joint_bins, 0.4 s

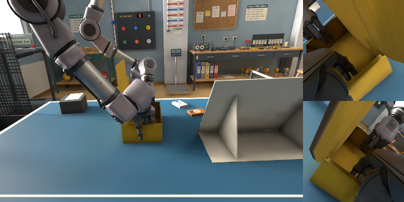R joints -44 5 80 -109 45 51, 48 -121 50, 5 6 -100, 25 97 7, 56, tips 15 10 124, 24 82 126, 5 82 125, -11 38 65, -27 38 59. L joints -31 -1 86 -153 68 56, 108 98 45, 6 15 -99, 34 93 16, 55, tips 15 -12 124, 24 -82 125, 5 -82 125, -11 -40 67, -27 -38 59. Torso joints 679. Base. Camera -50 -731 401, 21 91 -35, 97 -24 -4

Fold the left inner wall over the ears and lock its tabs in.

128 130 133 125 130 135 148 128 128 128 128 128 128 128 128 128 128 130 129 128 128 128 129 127 132 126 132 130 145 128 128 128 128 128 128 128 128 128 128 129 128 128 128 128 128 128 128 128
